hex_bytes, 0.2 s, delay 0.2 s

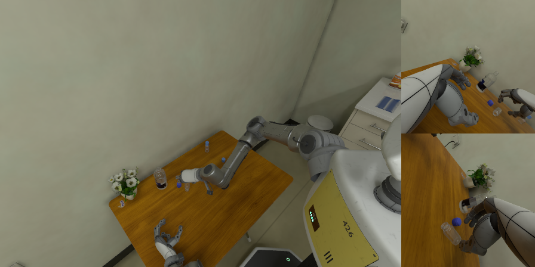R -75 949 656, -11 86 50, -99 -11 -4, 41, tips 14 22 134, 26 79 135, 7 79 135, -11 44 72. L -134 942 405, 26 24 93, 96 0 -27, 66, tips 12 -10 134, 26 -91 135, 7 -92 135, -11 -43 71. Camera 1017, 0 67 74, 100 0 0

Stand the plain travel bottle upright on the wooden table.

8707E38BC8008008009C18008008008008008008008008008008008008008008018008008005F7800800800800800800800800800800800800
